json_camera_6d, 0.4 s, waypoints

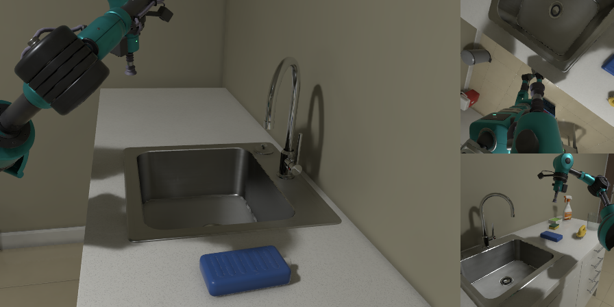R -207 -168 886, -9 78 62, 85 38 -35, 40. Camera 1444, 6 -92 -38
{"arm": {"position": [-0.207, -0.168, 0.886], "rotation": [0.512, -0.501, 0.698, 0.854, 0.382, -0.353], "gripper": 0.040}}

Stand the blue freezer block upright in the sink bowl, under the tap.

{"arm": {"position": [-0.047, -0.069, 0.883], "rotation": [0.996, 0.087, -0.018, -0.069, 0.633, -0.771], "gripper": 0.040}}
